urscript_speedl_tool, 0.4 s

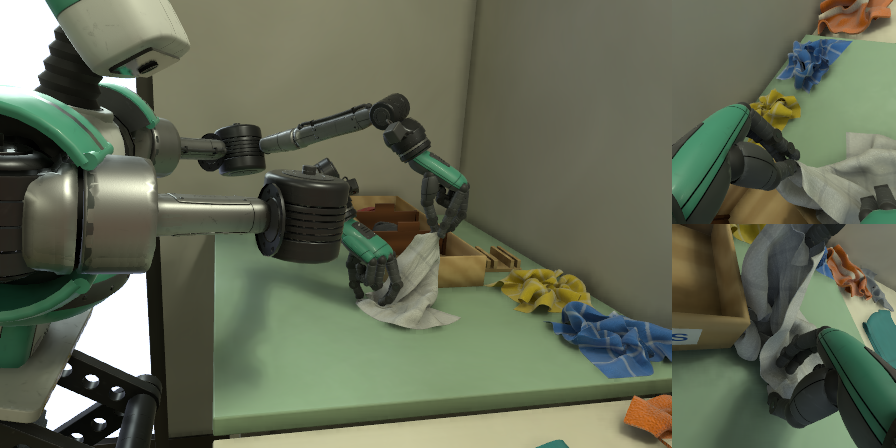R 76 363 877, 0 100 0, 89 0 -45, 31, tips 16 27 123, 23 74 125, 6 73 124, -10 40 64, -21 39 57. L 194 245 901, 0 100 0, -98 0 19, 0, tips 14 -38 125, 25 -47 125, 5 -49 125, -10 -43 56, -22 -41 51. Base. Camera 377, 1 26 97, 100 -4 0

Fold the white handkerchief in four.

speedl(in_tool([0.000, 0.000, 0.004, 0.00, 0.00, 0.00]), a=5) # right
rq_move(205) # right
set_thumb([-0.001, -0.003, 0.004]) # right
set_index([0.000, -0.007, 0.000]) # right
set_middle([0.000, -0.007, 0.001]) # right
set_ring([0.000, -0.001, -0.011]) # right
set_little([-0.001, 0.001, -0.006]) # right
speedl(in_tool([0.000, 0.000, 0.000, 0.00, 0.00, 0.00]), a=5) # left
rq_move(255) # left
set_thumb([0.000, 0.000, 0.000]) # left
set_index([0.000, 0.000, 0.000]) # left
set_middle([0.000, 0.000, 0.000]) # left
set_ring([0.000, 0.000, 0.000]) # left
set_little([0.000, 0.000, 0.000]) # left
set_base([0.000, 0.000, 0.000])
